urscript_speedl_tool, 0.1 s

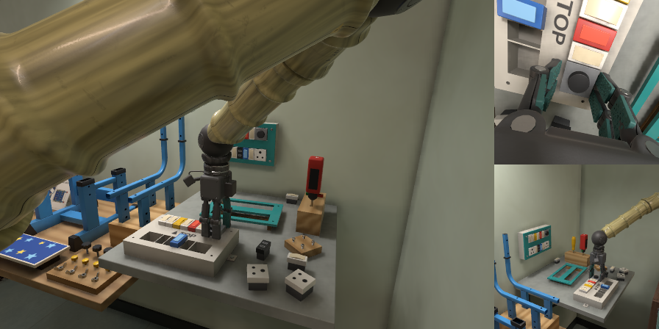R -72 334 633, 0 100 0, 32 0 95, 54. Base. Camera 394, 1 25 97, 100 -3 0

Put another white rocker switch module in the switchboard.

speedl(in_tool([-0.033, 0.074, -0.118, 0.00, 0.00, 0.35]), a=5)
rq_move(132)
set_base([0.000, 0.000, 0.00])
